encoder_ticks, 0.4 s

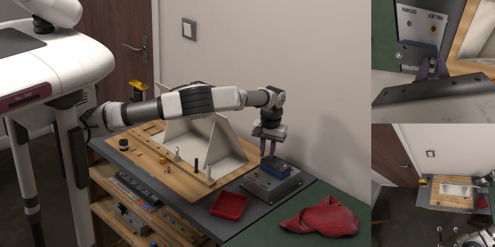R joints 61 110 -118 73 -61 71 162, 778 -310 109, 0 0 -100, -33 94 0, 21. Torso joints 668. Base. Camera -409 -1055 1018, 63 60 -50, 69 -72 0
2748,3297,701,2876,1355,2855,3889,21,668,0,0,2048

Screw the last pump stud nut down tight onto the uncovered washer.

2760,3271,745,2872,1311,2884,3498,21,668,0,0,2048
